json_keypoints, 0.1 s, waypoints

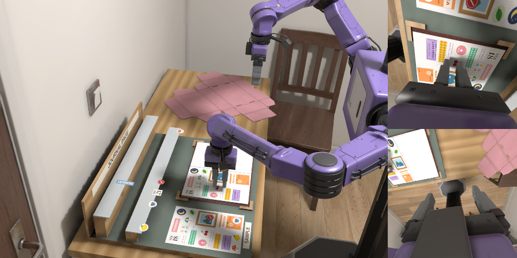R 460 -80 285, 0 0 -100, 0 -100 0, 94. L 536 247 56, -3 0 -100, 100 0 -3, 19. Base. Camera 455 1256 919, 14 -82 -55, -98 -18 2
{"right": {"points": [459.7, -80.1, 404.7, 459.6, -23.0, 284.8, 459.5, -137.0, 284.7]}, "left": {"points": [538.8, 246.8, 175.8, 555.1, 247.3, 55.3, 516.1, 247.2, 56.3]}, "base": [0.0, 0.0, 0.000]}

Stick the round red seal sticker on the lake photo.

{"right": {"points": [458.7, -80.3, 404.9, 458.8, -23.2, 284.9, 458.6, -137.2, 284.9]}, "left": {"points": [533.1, 256.2, 192.2, 577.0, 256.5, 78.9, 538.8, 256.4, 70.8]}}
